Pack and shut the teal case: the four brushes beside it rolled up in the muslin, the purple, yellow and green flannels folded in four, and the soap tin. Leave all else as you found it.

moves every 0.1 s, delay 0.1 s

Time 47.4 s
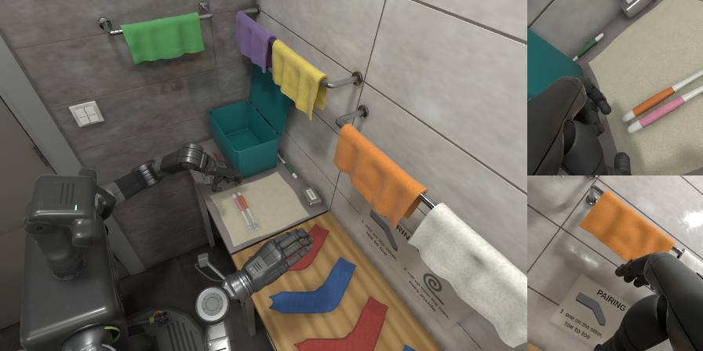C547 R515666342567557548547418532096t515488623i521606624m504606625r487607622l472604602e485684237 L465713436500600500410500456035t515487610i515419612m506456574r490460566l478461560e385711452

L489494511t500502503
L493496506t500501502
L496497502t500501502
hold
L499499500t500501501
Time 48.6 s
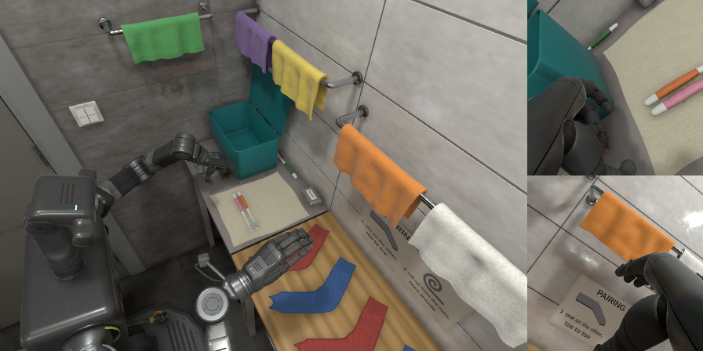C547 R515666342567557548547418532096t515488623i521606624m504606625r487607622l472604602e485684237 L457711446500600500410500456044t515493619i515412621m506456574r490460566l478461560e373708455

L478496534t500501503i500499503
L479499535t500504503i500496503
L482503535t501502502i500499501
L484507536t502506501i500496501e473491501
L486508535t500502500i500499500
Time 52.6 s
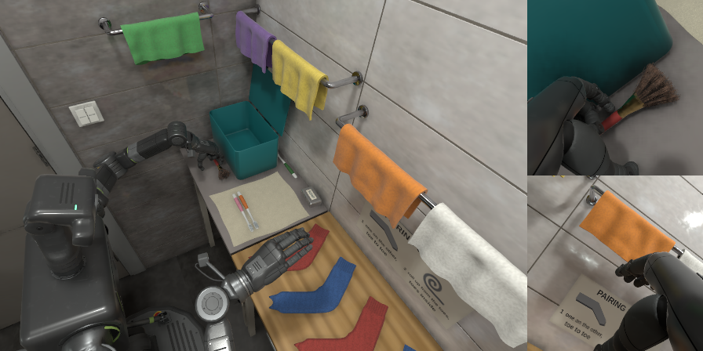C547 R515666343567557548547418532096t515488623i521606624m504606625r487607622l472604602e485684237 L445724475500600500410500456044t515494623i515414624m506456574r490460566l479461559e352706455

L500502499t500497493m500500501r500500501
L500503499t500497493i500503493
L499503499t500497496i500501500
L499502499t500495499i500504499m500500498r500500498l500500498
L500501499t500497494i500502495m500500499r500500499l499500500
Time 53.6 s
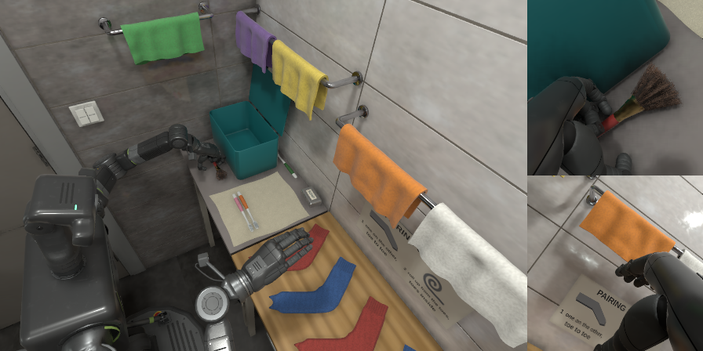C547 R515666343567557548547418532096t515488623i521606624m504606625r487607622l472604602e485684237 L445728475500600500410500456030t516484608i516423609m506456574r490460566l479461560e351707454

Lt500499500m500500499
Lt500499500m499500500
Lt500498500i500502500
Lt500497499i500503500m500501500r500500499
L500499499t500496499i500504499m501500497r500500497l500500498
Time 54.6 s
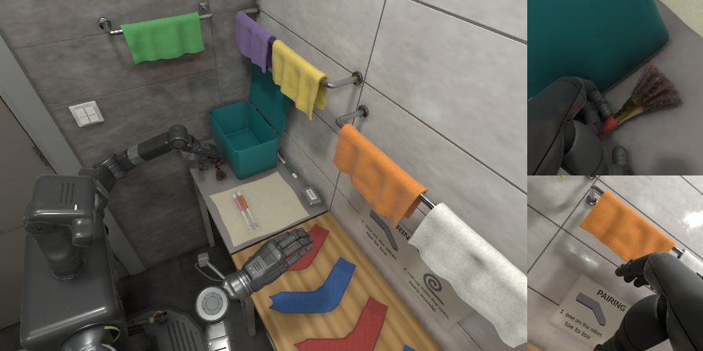C547 R515666343567557548547418532096t515488623i521606624m504606625r487607622l472604602e485684237 L445728476499600500410500456023t517480606i517428608m506456574r490460566l478461559e351707454

Lt500497500i500501500m499500500r500501500l501500500
Lt500500501i500502500m499500500r500501500
Lt500499501i500501501m500500502r500500501
Li500501500m501500501
L500499499t500496499i500503499m501500498r500499499l500500499
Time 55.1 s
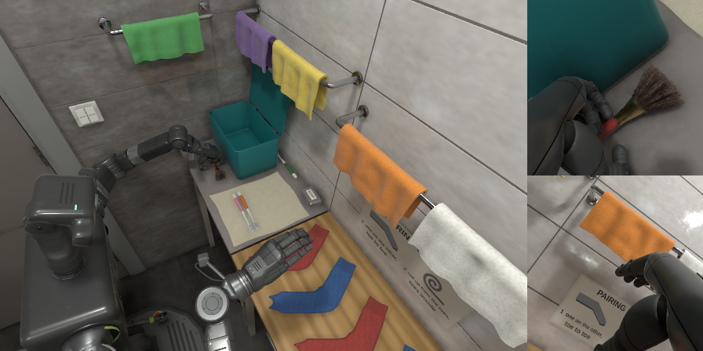C547 R515666343567557548547418532096t515488623i521606624m504606625r487607622l472604602e485684237 L445728475500600500410500456019t516477607i517430608m506456574r490460566l479461559e351707454

Lt501500500i500501500m500501500r500500501l500500501
Lt500498499i500503499m500500499r500500499l500500499
L499499499t501499501i500500501m500500501r500500501l500500501
Lt500499500i500501500r499500500l500500499
Li500499501r500500501l500500501
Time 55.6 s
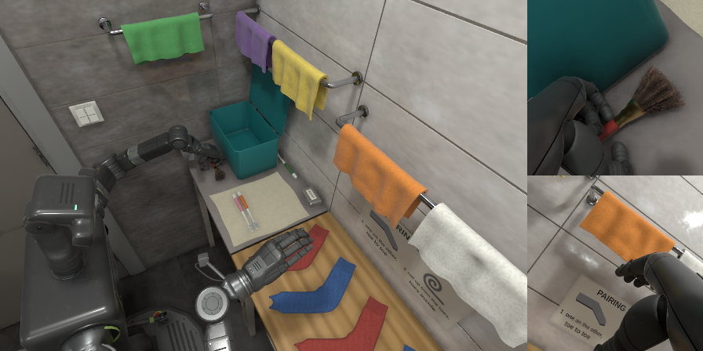C547 R515666343567557548547418532096t515488623i521606624m504606625r487607622l472604602e485684237 L445728475499600500410500456016t517475607i517432607m506457574r490460566l479461559e351707454

hold
hold
hold
hold
Li500501500
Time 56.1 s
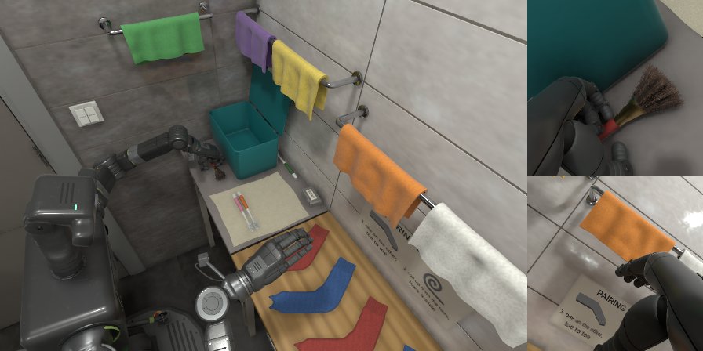C547 R515666343567557548547418532096t515488623i521606624m504606625r487607622l472604602e485684237 L445728475500600500410500456016t517475606i517432608m507457574r490460566l479461560e351707454

Lt500495500i500505500
L500499500
Li501505500
Li501505500
Lt501499500i501505500
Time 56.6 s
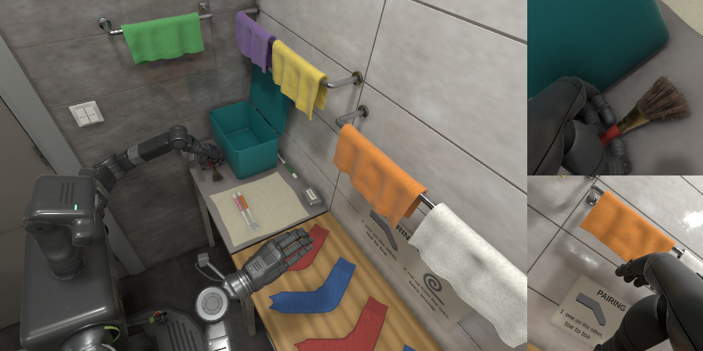C547 R515666343567557548547418532096t515488623i521606624m504606625r487607622l472604602e485684237 L445728476500600500410500456008t517470606i518438608m507457574r490460566l479461560e351707454

Lt500498500i500505500
Lt500497500i500505500
Lt500496500i500505500
Lt500500499i500502498
Lt501497498i501503497m500500498r500500498l500500498
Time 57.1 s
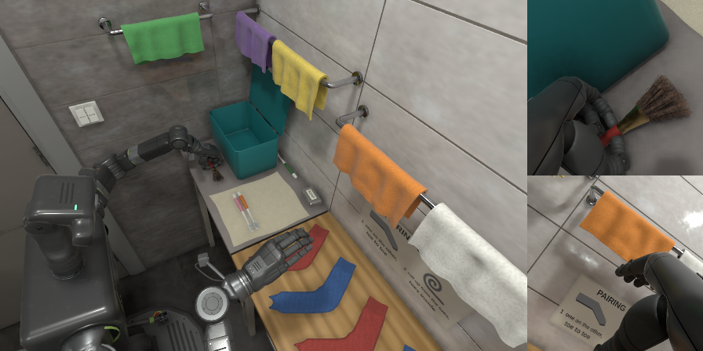C547 R515665343567557548547418532096t515488623i521606624m504606625r487607622l472604602e485684237 L445728476500600500410500456004t517468607i518443609m507457574r490460566l479461560e351707454

L499500499i501504497m500500497r500500497l501500497
Lt501495498i501505498m500500497
Lm500500497r500500497l501499497
L500498499m500500497r500500497
L499496499m500500497l500500498
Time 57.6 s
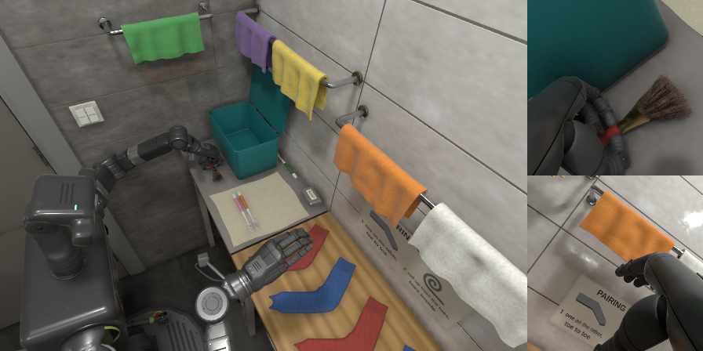C547 R515665343567557548547418532096t515488623i521606624m504606625r487607622l472604602e485684237 L445728476500600500410500456002t518467606i519442608m507456569r490460562l479460556e351707454

L499493498m500500497r500500497l500500498
L499490498
L499489498t500497498m500500497r500500497l500499498
L498489498500500499500
L498487497
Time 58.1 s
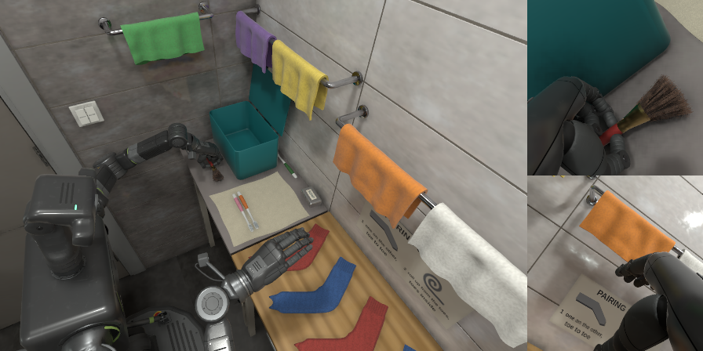C547 R515666343567557548547418532096t515488623i521606624m504606625r487607622l472604602e485684237 L445725475500600500410500456002t518466606i519442608m507456565r491460558l479459553e351706455

L498484495m500499498r499499499l500499498
L499481491
L502482485
L506485478t499497498m500499499r500499499
L512490469
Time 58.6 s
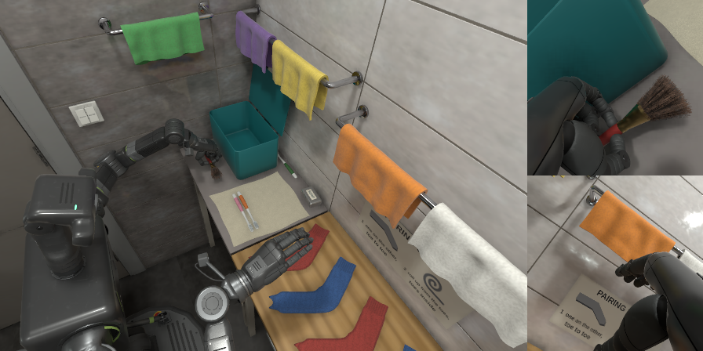C547 R515665343567557548547418532096t515488623i521606624m504606625r487607622l472604602e485684237 L446717469500600500410500456003t518466606i519442608m507455563r490459557l478459551e354705456

L515493464
L518495461r500498499
L518495461
L517495461
L517495461
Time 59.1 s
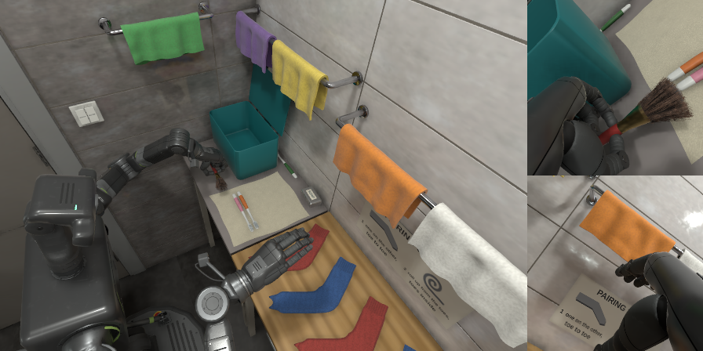C547 R515666342567557548547418532096t515488623i521606624m504606625r487607622l472604602e485684237 L454715451500600500410500456003t517466606i518442608m507455562r490457556l478459551e367709455

L518495461
L519495462
L519496465e533498495
L522497470e531493496
L527498478e532494494
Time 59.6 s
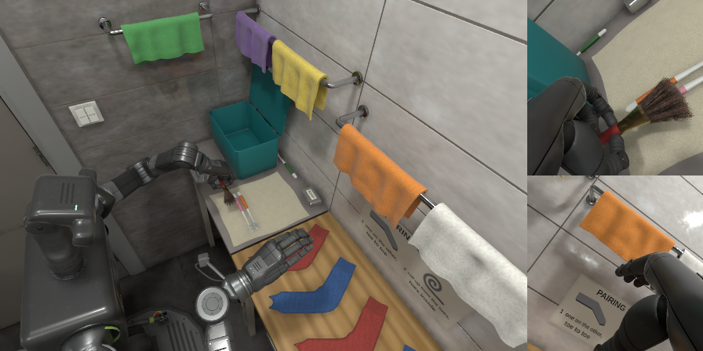C547 R515665342567557548547418532096t515488623i521606624m504606625r487607622l472604602e485684237 L464713433500600500410500456003t517466606i518442608m507455562r490457556l478459551e385709453

L531499484
L533500488
L534500489
L534500490
L532502490
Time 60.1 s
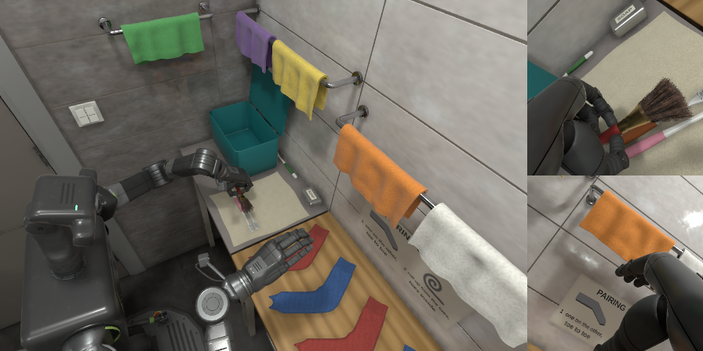C547 R515666342567557548547418532096t515488623i521606624m504606625r487607622l472604602e485684237 L481714426500600500410500456003t517466606i518442608m507455562r490457556l478459551e401708447

L529503491
L523507493
L514513496
L506516498
L501515499
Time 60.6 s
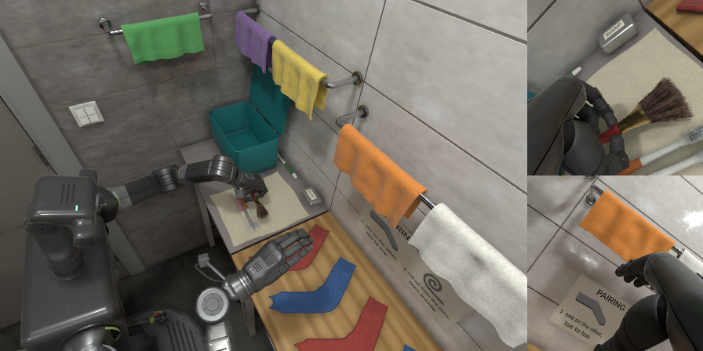C547 R515666342567557548547418532096t515488623i521606624m504606625r487607622l472604602e485684237 L492719423500600500410500456003t517466606i518442608m507455562r490457556l478459551e408710442

L499509500
L498504500
hold
L499499500
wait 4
L499499501
hold
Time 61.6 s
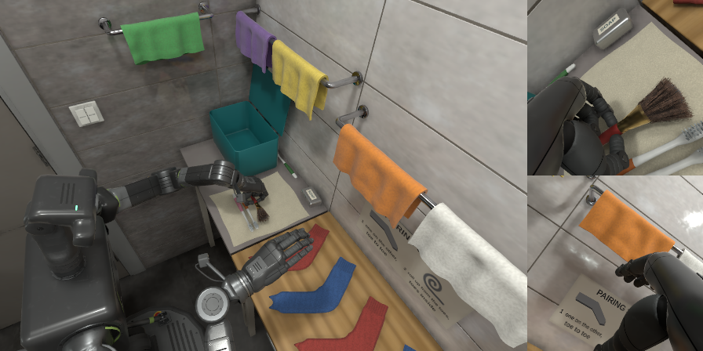C547 R515666342567557548547418532096t515488623i521606624m504606625r487607622l472604602e485684237 L492722423500600500410500456003t517466606i518442608m507455562r490457556l478459551e407711442

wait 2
L498500500
L498501500
L499503500
L499505499
L499506499500499500500
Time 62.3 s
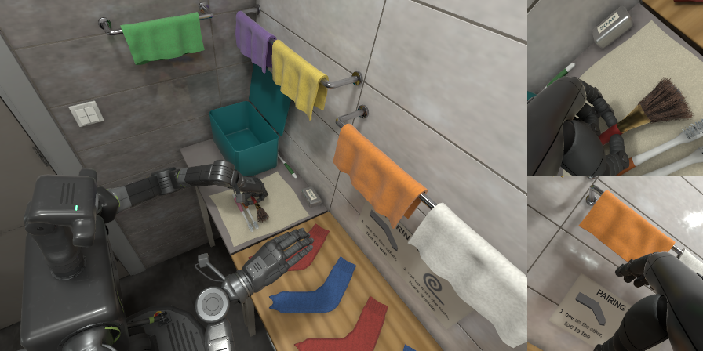C547 R515666342567557548547418532096t515488623i521606624m504606625r487607622l472604602e485684237 L491723423500600500410500456003t517466606i518442608m507455562r490457556l478459551e406712442

L499506499
L499505499
L499503500t501498499i501506497
L499501500
hold
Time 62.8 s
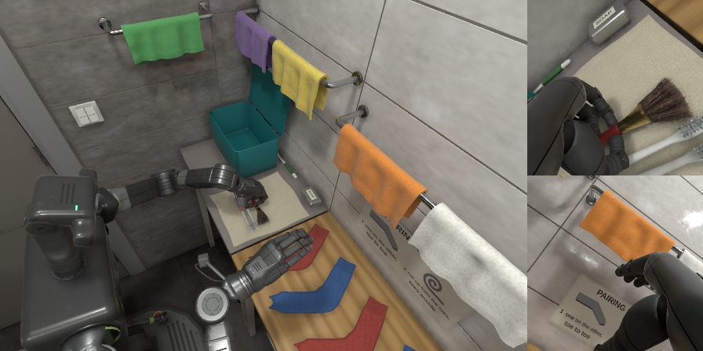C547 R515666342567557548547418532096t515488623i521606624m504606625r487607622l472604602e485684237 L491726423500600500411500455003t518467606i518442608m507455562r490457556l478459551e405714442

hold
hold
Lt500498499i501503499
Lt499500500i500501500
Lt500501500i500499500
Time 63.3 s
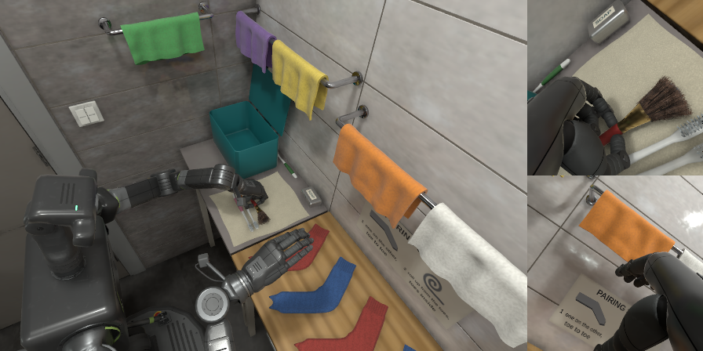C547 R515666342567557548547418532096t515488623i521606624m504606625r487607622l472604602e485684237 L491726423500600500411500455004t518467607i519442609m507455562r490457556l478459551e405714442

Lt500502500i499498499
Lt501503500i500498499
Lt501504501i500497500
Lt499507501i499492500m500501504r500502504l500500502
Lt499504500m500502507l500501503
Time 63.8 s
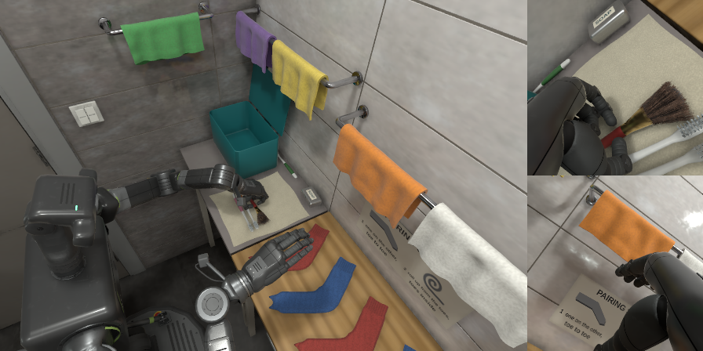C547 R515666342567557548547418532096t515488623i521606624m504606625r487607622l472604602e485684237 L491726423500600500411500455011t518472608i518437608m507455563r490457557l478459551e405714442

Lt499502499m500502507r500502507l501502506
Lm500501507l500501503
hold
Lm500499503r500500502l500500502
Lr500500502
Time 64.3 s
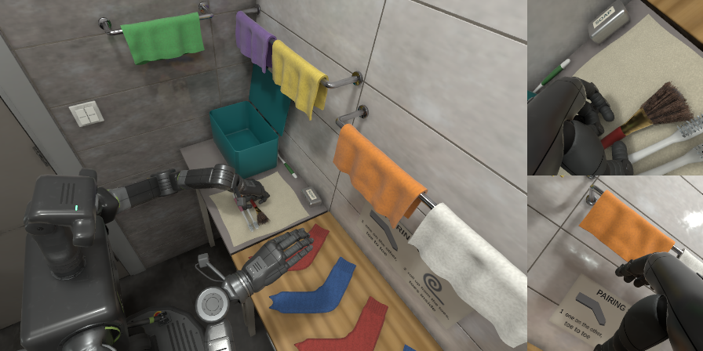C547 R515666342567557548547418532096t515488623i521606624m504606625r487607622l472604602e485684237 L491726423500600500411500455015t517474607i517432608m507457573r490459564l478460557e405714442

Lr500500502
Lm500500501l500500502
L499498500r500500501
L499496500
L499492500t500501500i500498500l501501501
L499488500501501500500
L499485500t500502500
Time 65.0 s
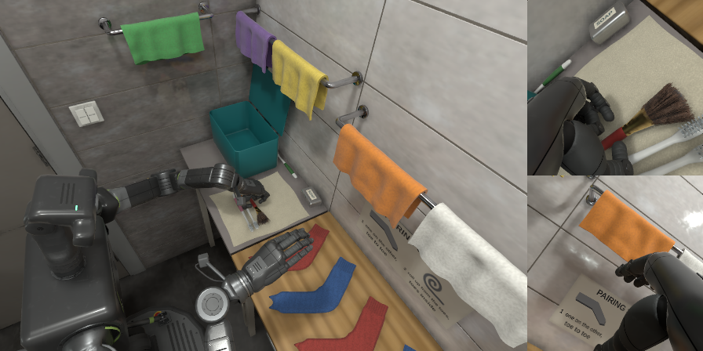C547 R515666342567557548547418532096t515488623i521606624m504606625r487607622l472604602e485684237 L491724423500600500411500455016t517475607i517431608m507456574r490460566l479461560e406712442

L499484499
L499484500i500499500
L499487500
L499491500
L499494500
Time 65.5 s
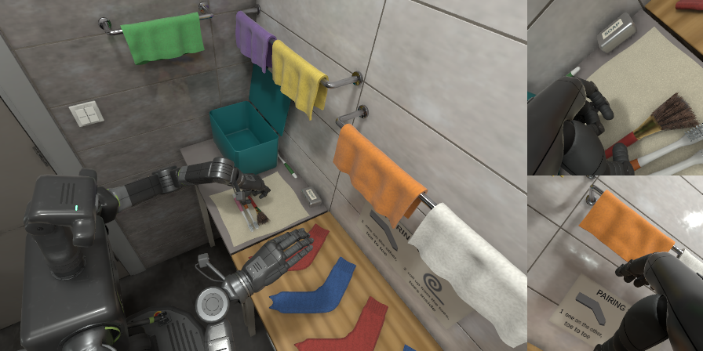C547 R515666342567557548547418532096t515488623i521606624m504606625r487607622l472604602e485684237 L491717423500600501410500456019t517477607i517430608m507456574r490460566l479461560e408709442

hold
hold
hold
L502498503501500501500t499502500i499499500
L504498506502500501500i499498500
L508497509504500502500t499504500i499496500
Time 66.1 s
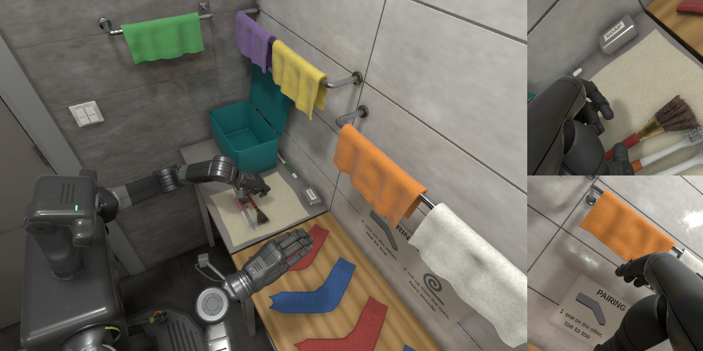C547 R515666342567557548547418532096t515488623i521606624m504606625r487607622l472604602e485684237 L492716424499600502410500456020t517478607i517429608m507456574r490460566l479461560e409708442

L510496510505500503500t500502500i500498500
L511495512506500503500t499505500i499495499
L511495513506500503500t500502500i500498499
L511495513506500503500t499505502i499495502
L511495512506500503500t500502500i500498500
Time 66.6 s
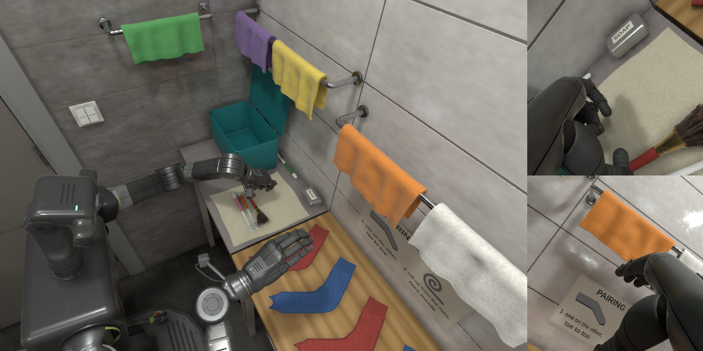C547 R515666342567557548547418532096t515488623i521606624m504606625r487607622l472604602e485684237 L498715430494599511410499456028t516482607i516424607m507456574r490460566l479461560e415703440

L511496512506500503500t499505505i499494506
L511495513506500503500i499496504
L511495513506500503500t499506508i499496507
L511495513506500503500t500503503i500498503
L510496513506500503500t500505507i500497507
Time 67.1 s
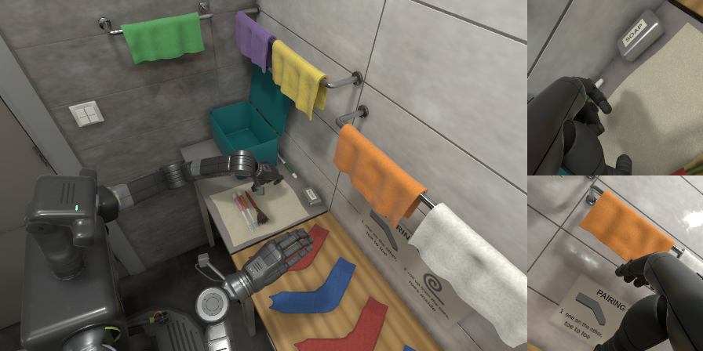C547 R515666342567557548547418532096t515488623i521606624m504606625r487607622l472604602e485684237 L504713437488597521410498456038t515490614i515417615m507456574r490460566l479461560e420698438

L511496514506500503500t500502503i500498503
L511498516505500502500t500504507i500495508e508488496
L511500517505500502500t500502504i500498503
L510502519505500502500t501504505i501495505
L511503520505500502500t500502503i500499502
